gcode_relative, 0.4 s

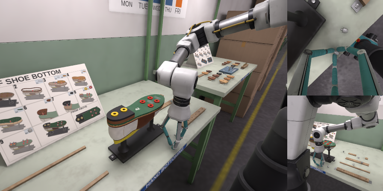R 328 9 17, 0 0 -100, -100 8 0, 11, tips 0 -9 199, 12 5 199, -13 5 199. Base. Camera 242 495 482, 39 -80 -45, -89 -46 5

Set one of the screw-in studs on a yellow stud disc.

G91 G1 X-0.1 Y-0.4 Z10.3 A0.0 B0.0 C0.0 S0.0
M100 (thumb) 0.0 1.1 0.1
